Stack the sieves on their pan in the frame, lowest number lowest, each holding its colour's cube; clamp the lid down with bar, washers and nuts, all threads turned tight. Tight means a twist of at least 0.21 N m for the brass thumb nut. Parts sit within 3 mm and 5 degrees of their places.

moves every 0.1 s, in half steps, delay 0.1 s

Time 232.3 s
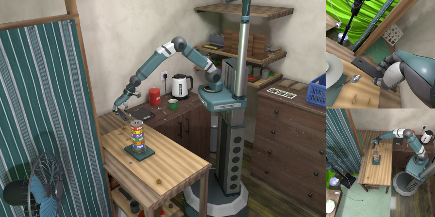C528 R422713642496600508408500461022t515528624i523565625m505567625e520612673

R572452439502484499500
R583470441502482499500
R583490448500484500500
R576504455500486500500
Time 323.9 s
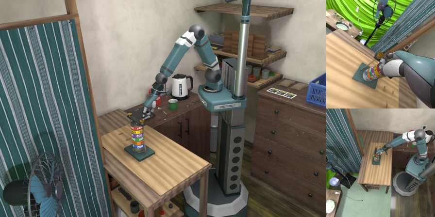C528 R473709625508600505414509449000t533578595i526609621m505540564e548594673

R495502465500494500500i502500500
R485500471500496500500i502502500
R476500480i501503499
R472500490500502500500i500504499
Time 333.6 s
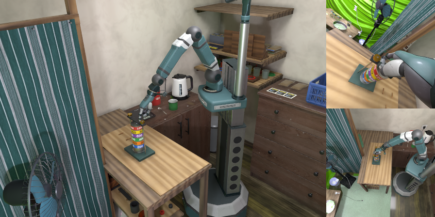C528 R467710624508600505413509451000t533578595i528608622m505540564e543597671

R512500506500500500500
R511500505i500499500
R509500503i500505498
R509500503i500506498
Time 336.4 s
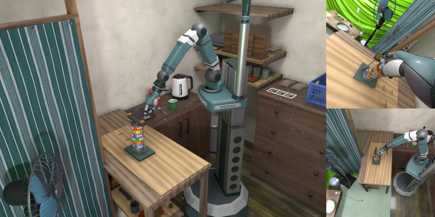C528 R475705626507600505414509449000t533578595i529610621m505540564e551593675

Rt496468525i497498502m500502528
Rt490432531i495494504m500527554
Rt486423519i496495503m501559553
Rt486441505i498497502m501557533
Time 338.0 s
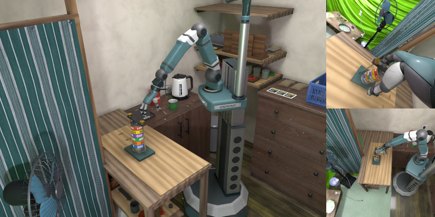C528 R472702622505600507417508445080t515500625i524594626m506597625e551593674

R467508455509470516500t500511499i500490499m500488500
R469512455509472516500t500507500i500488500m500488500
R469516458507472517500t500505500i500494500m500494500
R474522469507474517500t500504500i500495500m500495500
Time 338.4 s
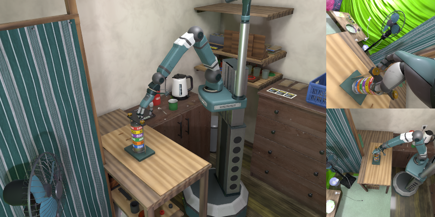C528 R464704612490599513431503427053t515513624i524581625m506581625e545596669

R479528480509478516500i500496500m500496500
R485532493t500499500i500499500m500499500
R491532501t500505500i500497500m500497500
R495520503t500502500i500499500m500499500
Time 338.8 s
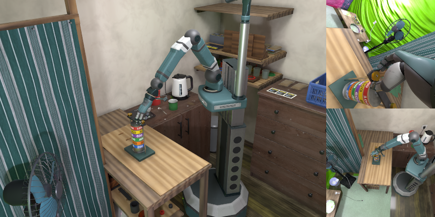C528 R459710609480597516441501420047t515515624i524577625m506578625e540600664

R498508501t500507500i500497500m500496500
Rt500499500i500500501m501500500
Rt500499500i500501500m500501500
Rt500503500i500495500m500495500
Rt500504500m500495500
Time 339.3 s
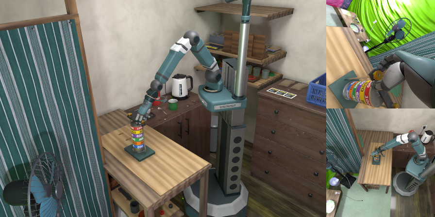C528 R459711609480597516440501420041t515519624i524576626m506575625e539601663

Rm500495500
Rt500504500i500495500m500495500
Ri500495500m500495500
Rt500503500i500495500m500495500
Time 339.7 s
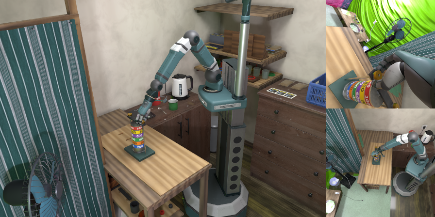C528 R459711609480597516440501420034t515522624i524571625m506571625e539601663

Rt500504500i500495500m500495500
Ri500495500m500495500
Rt500504500i500495500m500500499
Rt500505499i500497499m500497498
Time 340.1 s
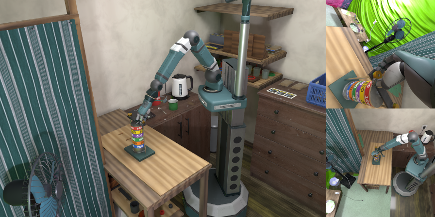C528 R459711609480597516440501420024t516526624i524564626m506565626e539601663

Rt501516495i499493497m500492496
Rt502525491i498488495m499486495
R501500502498502501500t501519494i498490497m499489496
R498498501495508496500t501519494i498490497m499489496
R497498502492516491500t502521494i498489497m500488496
R495498503489522488500t503524492i498488496m500486495
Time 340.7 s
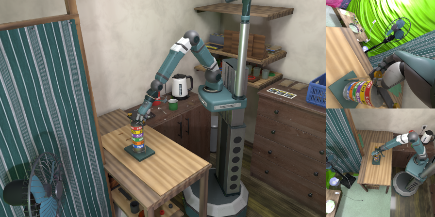C528 R459711609481597515438500421020t515528624i524563625m506565625e539601664

R495498503489522488500t503527490i498487495m500485494
R496498505488522489500t504528490
R496498505488522489500
R496498505489522491500i498488496
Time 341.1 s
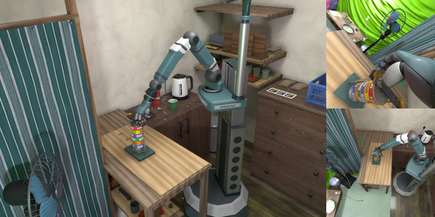C528 R459711609491599510427500431020t514528624i524562625m507565625e538602664

R496498505489522491500
R497500507487522492500
R497500507487522492500t506528489
R497500507487522492500
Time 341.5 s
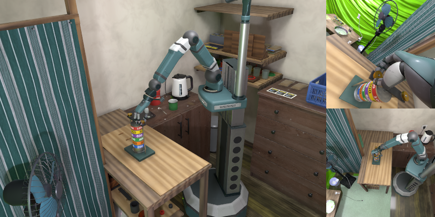C528 R459711609498600502418500443020t513528624i524561625m508565625e538602664

R497500507487522492500
R497500507485522493500
R497500507485524493500t507528489m498484493
R497500507485524493500
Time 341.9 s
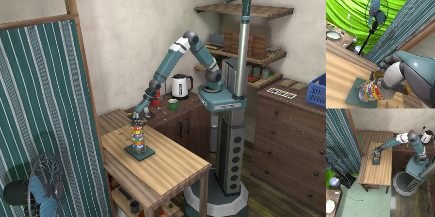C528 R458711609503600493411499455020t513528624i525562625m508565625e538601665

R498500508485522493500
R499500506484522494500t509528489i497487495
R499500506484522494500
R499500506483522497500
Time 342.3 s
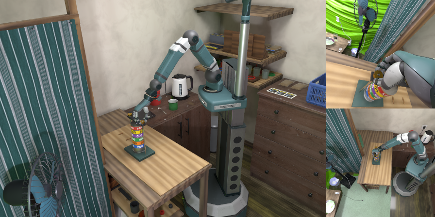C528 R458711610505598482405500469019t513529624i525562625m506565625e538601666

R499500506483520497500
R499498506489514498500
hold
Rt511527489i496486494m499485494
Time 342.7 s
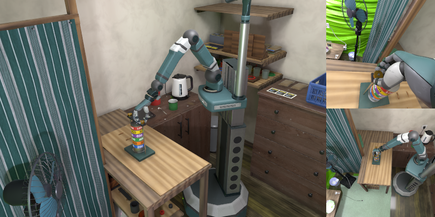C528 R458711610504595470401499484019t513529624i526562625m506565624e538601666

hold
Rt508521493i497489496m499488496
Rt502507498i499496499m500496499
Rt499499500i500501500m501501500
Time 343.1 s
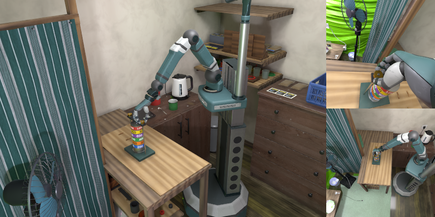C528 R459711610504595470401499484019t514529624i526563625m505564625e538601666

Rt499497500i500503500m501503500
R499500503t500496500i500505500m501505500
Rt501492500i499511499m500510500
Rt502493500i498510499m500507500
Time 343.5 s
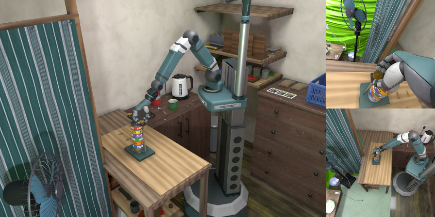C528 R458711610504595470401499484028t513525624i526567626m506569625e538601666

Rt502496501i498506500
hold
Ri500499501m500499501
Ri500499500
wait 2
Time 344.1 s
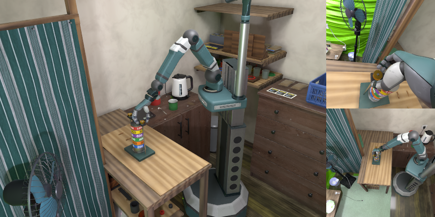C528 R458711610504595470401499485039t515520625i524574625m506574626e538601666

R499498498509488503500
R499498498519476504500
R499498496523470506500
R501498494522470507500
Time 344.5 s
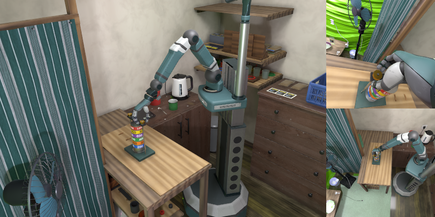C528 R458711610505597476403499477039t515520625i524574625m506573626e538601666

R501500494520470508500
R502500496520470508500
R501500497518470509500
R502500496520470511500
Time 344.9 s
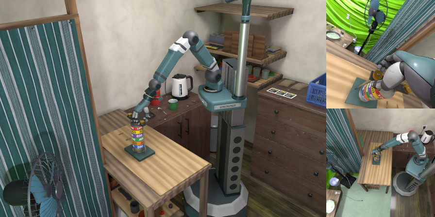C528 R458711610503600493410499456039t515520625i524574625m506573626e537601665

R502500496518470512500
R504500495518470512500
R505500497516470513500
R505500497516470516500
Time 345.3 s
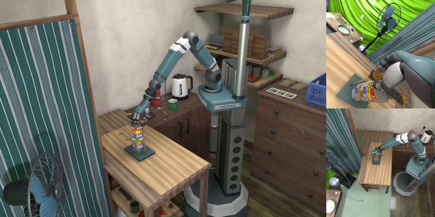C528 R458711609494600508424500435039t515520625i524574625m506573626e538602664

R503500498516470516500
R503500498516472516500
R502500499510482510500
hold
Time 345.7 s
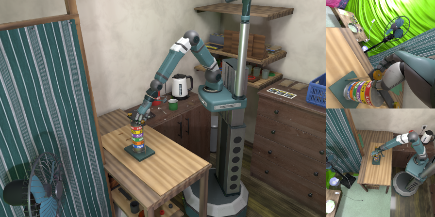C528 R459711609482597515438500422039t515520625i524574625m506573626e539601664

hold
Rt500506500i500495500m500494500
hold
Ri500495500m500494500
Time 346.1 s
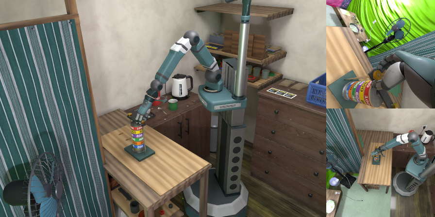C528 R459711609479597516440500420034t515522625i524572625m506571626e539601664

Rt500505500i500495500m500494500
Rt500505500i500495500m500494500
Rt500502500i500495500m500494500
Rt500500499i500495500m500499499
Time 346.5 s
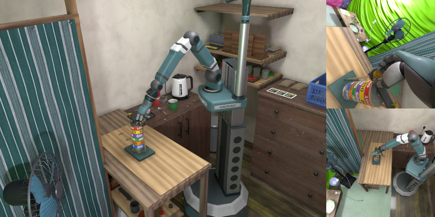C528 R459711609480597516440500420023t515526625i524566626m506564626e539601664

Rt501508498i499498499m500496498
Rt502520495i499493498m500491496
Rt503530490i498488496m499486494
Rt503531488i498486495m499485493
R500500500495508496500i498485495m499484493
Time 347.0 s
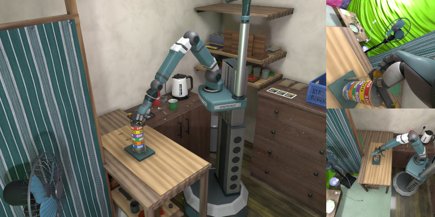C528 R459711610480597516440500420020t515529624i524565625m506563626e539601664

R498498501492516491500
R498498501489522488500
R497498499489522488500t505530488
R497498502489522488500
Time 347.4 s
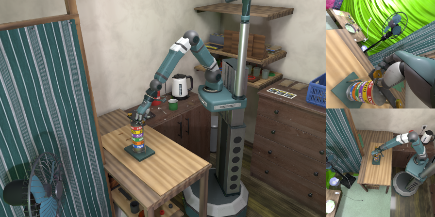C528 R459711609487599512431500428019t512529624i525564625m506563625e538601664

R497498502488522489500
R497498502488522489500t509530488
R498498504489522491500
R498500504487522492500
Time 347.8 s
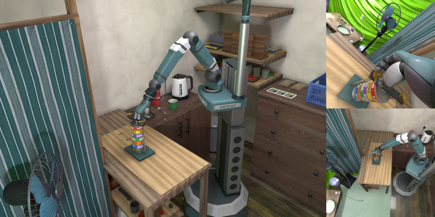C528 R459711609496600505421500439019t510529624i525563625m507564625e538602664

R498498504487522492500
R498498504487522492500t513530489
R496500505487522492500
R496500505485524493500t515530489m498483493
